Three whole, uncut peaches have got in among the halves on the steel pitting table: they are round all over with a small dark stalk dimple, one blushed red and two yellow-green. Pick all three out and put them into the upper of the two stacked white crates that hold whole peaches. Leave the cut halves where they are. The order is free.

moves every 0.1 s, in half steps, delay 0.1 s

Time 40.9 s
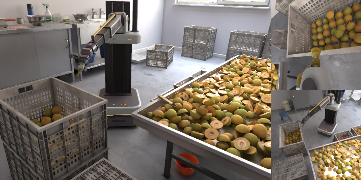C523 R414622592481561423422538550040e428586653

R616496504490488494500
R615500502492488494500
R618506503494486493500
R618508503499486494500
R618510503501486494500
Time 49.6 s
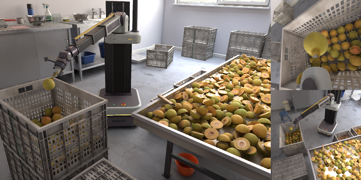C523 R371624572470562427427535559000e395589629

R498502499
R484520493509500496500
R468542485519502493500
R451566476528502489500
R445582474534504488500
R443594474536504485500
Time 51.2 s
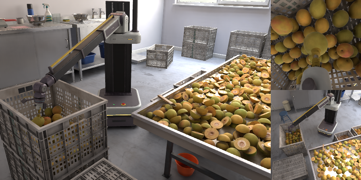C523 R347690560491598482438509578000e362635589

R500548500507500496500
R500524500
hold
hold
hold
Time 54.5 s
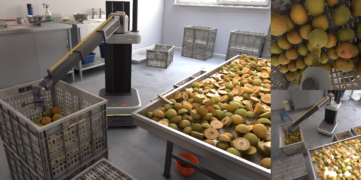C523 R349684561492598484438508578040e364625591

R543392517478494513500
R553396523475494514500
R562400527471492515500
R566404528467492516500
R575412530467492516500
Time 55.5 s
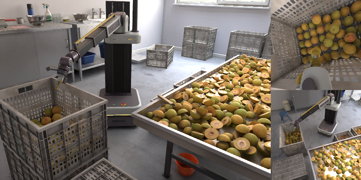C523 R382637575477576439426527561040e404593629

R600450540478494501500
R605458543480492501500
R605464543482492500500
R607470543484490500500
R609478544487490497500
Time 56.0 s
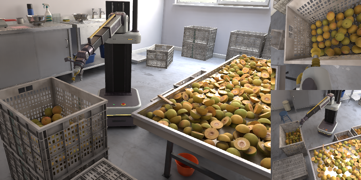C523 R408625586480563425422536551040e425588647

R609484544491490496500
R609488544493490496500
R611492546495488495500
R611498546497488495500
R611504546499486496500
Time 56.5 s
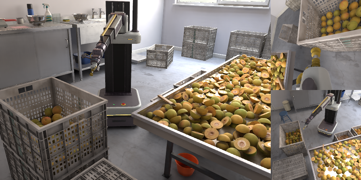C523 R436622597490558419419542540040e446587662

R611508544499486496500
R611508546499486496500
R611506546501486496500
R611506546501486496500
R611508544501484496500
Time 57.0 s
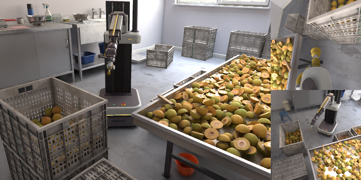C523 R461623608500558418416544532040e461588671

R611508546501484496500
R611506546501484496500
R611506546501484496500
R613508545501482496500
R611508546501482496500
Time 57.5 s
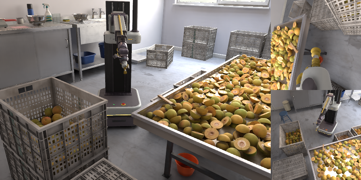C523 R489625620512558420414547521040e479589682

R609506546503484495500
R611506546503484495500
R611506544501482496500
R611508544501482496500
R609506544503482495500
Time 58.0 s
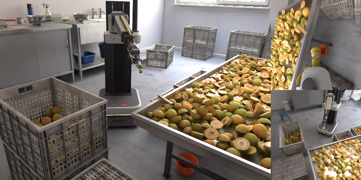C523 R520627633527558424414550507040e500590692

R611506546503482495500
R611506546503482495500
R613508545503482495500
R609508546503482495500
R611508546501482498500
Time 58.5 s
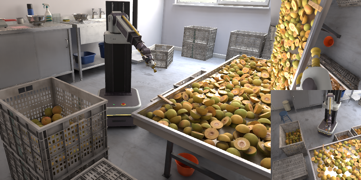C523 R548629644540559430415553496040e518592699

R611508546501484498500
R613508545503484497500
R613510543505484497500
R612514541505484497500
R612518539506484499500
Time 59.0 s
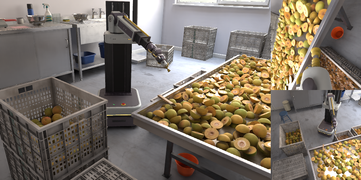C523 R576631656551560438418555486040e539594704

R612522538506486499500
R611526534506486501500
R609534528507488503500
R601542517507488504500
R588548508509492504500
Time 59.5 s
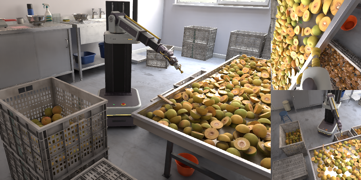C523 R604638664557563447419555479040e561600705

R564548499510494506500
R540540495508498506500
R517524494
hold
hold
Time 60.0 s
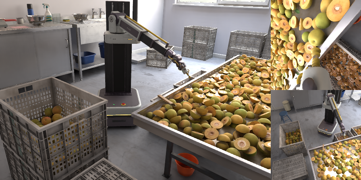C523 R616648664556568453418553480040e571605702

hold
hold
R512516491502498501460
R524530480503498505500
R529538475503500505500
R526532478
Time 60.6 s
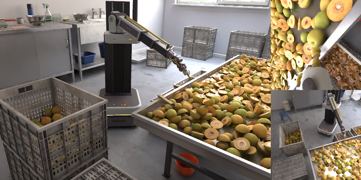C523 R619652662555570454417552480040e576609698

R521526483
R517520486
R510512491
hold
hold
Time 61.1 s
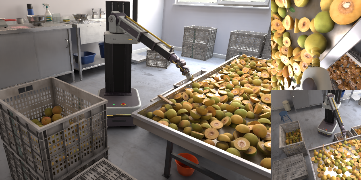C523 R623657658554571454416551480000e579613695

hold
R498478499500500498500
R493450497497500497500
R487418497494500493500
R478404495492502492500
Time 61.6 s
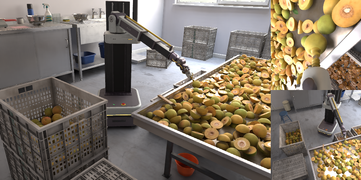C523 R622648658556569453418553480000e577606695

R463398490492504492500
R443400485492506494500
R425414479492508494500
R412430475493510496500
R403446471493510497500
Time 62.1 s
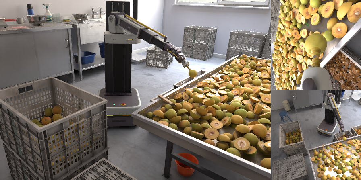C523 R607625653557562446420556481000e562588696

R397458471494512499500
R392468470494512499500
R388476469494514501500
R388484469496514501500
R390490468497514503500
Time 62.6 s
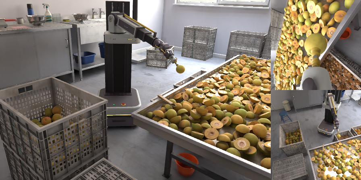C523 R582618646551560438418555486000e545583695

R388494469497514503500
R386498469499514502500
R386502469499516502500
R388504469499516504500
R390504468499516504500
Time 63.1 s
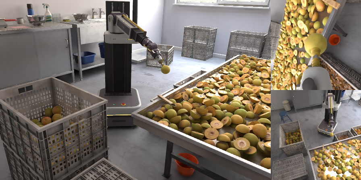C523 R554617638542559431416554495000e523582692

R388502469499516504500
R386502469499516504500
R386504469499516504500
R388504469499518504500
R388504469499518504500
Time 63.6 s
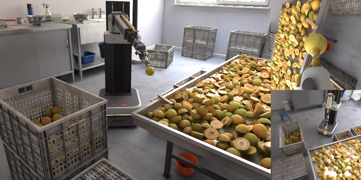C523 R522619629528560425414550508000e500582687

R388502471499518504500
R386502469499516504500
R388502469499516502500
R388502469499516502500
R388502469499518504500
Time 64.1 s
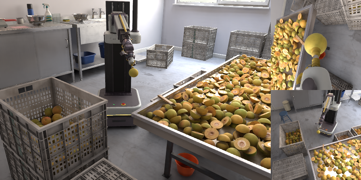C523 R494619621516560422415548520000e482583682

R388502469499518504500
R385504467501516504500
R385504467501516504500
R388502469501516504500
R388502469499516504500
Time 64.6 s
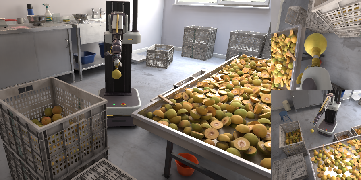C523 R468620613504561421417545531000e467584676

R388502469499516504500
R388504469501516504500
R386504471501514504500
R388504471501514504500
R386502469501514504500
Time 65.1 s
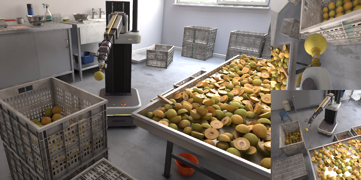C523 R436621604490561421420543543000e444585666

R388502469501514504500
R386502469501514504500
R386502469501512504500
R387502467501512504500
R388502469501512504500
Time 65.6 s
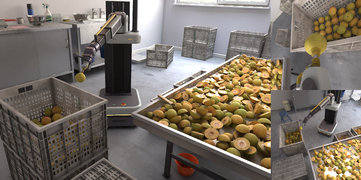C523 R411622597481561423424540551000e428586658

R386504469501512504500
R386504469501510504500
R388504469501510504500
R390502468501510504500
R392502470503510503500
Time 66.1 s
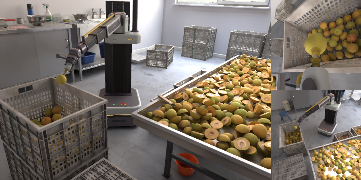C523 R379623588471561427428537559000e402587646

R397502473503508503500
R413502477500506502500
R432500483500506502500
R465498490
R487498497
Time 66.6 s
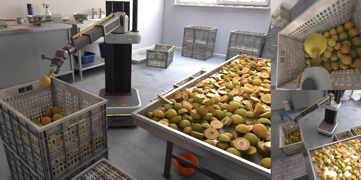C523 R360624583466562429431535563000e388588639

hold
hold
hold
R486520493507500496500
R468542487517502494500
R450564479526504490500
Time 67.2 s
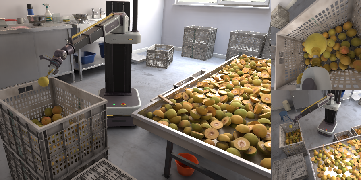C523 R358626582467565431431533565000e386588638

R445574478530504487500
R443584476531504484500
R443590476531504484500
R448592479531504484500
R452596480531504484500
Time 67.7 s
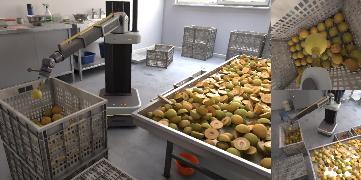C523 R343649575475585454438522575000e367601619

R459598483529504483500
R461600484527504483500
R469604489525504484500
R477604489522504487500
R484604492520502487500
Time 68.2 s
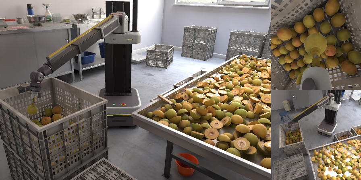C523 R334675572486596476443512581000e353621604

R489606496518502490500
R494596499516500490500
R500586500513500493500
R500562498509500494500
R500544500505500497500
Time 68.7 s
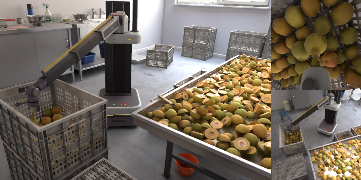C523 R333698571493599489444505583000e348641596

R500522500503500497500
hold
hold
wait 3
R502502500
R502508500
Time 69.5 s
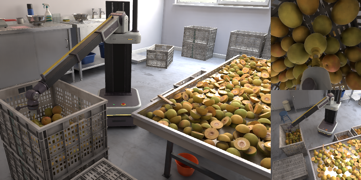C523 R333701571495599490444505583000e347644596

R502510500
R502510500
R500508500
R500508500
R500506500
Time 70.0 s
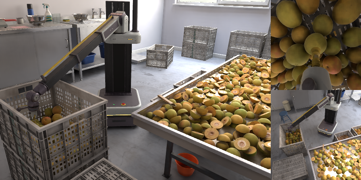C523 R333704571494599490444505583000e347646595

R500506500
R500506500
R500506500
R500506500
R500506500500500500530
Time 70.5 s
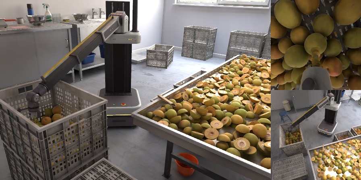C523 R333705571494599490444505583000e347647595

R500500500
hold
hold
hold
hold
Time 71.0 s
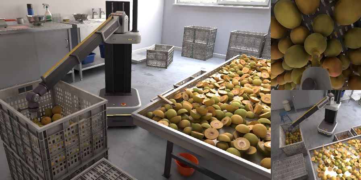C523 R333705571494599490444505583040e347647595

hold
R500476500
R500448500
R500418502499500502500
R503402503495500503500
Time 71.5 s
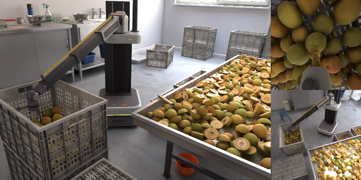C523 R333701571494599490444505583040e347643595

R504388507491498506500
R507382511486498511500
R508384515481496515500
R510384516475496518500
R511388520470498519500
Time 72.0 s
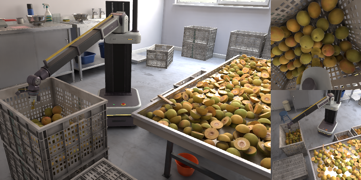C523 R334671573486597479442509581040e354614606

R513390522466498522500
R514394523466498520500
R513394522466498520500
R513394522463500519500
R513398522463502517500
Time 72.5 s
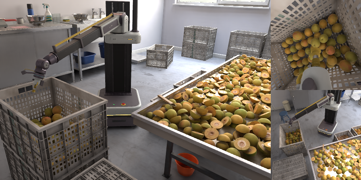C523 R338643579471583452438522575040e365595625

R511402522464502515500
R511410520468502514500
R508430515474502512500
R506450509479502509500
R503474503
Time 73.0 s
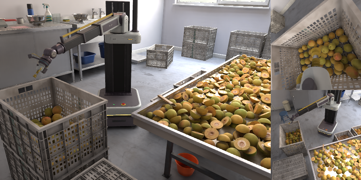C523 R340622583462564433436533569040e371586637

hold
hold
hold
R500500502
hold
hold
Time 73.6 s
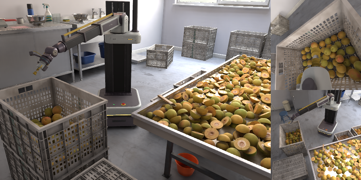C523 R341619584460560431436535568040e372585639

hold
hold
hold
hold
hold
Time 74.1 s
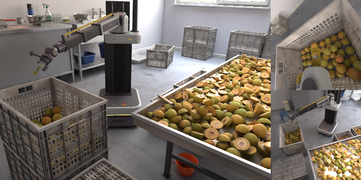C523 R341619584460560431436535568040e372585639

hold
hold
hold
hold
hold
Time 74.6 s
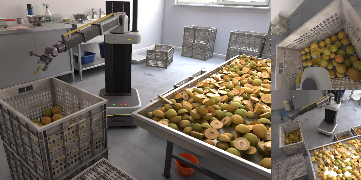C523 R341619584460560431436535568040e372585639

done
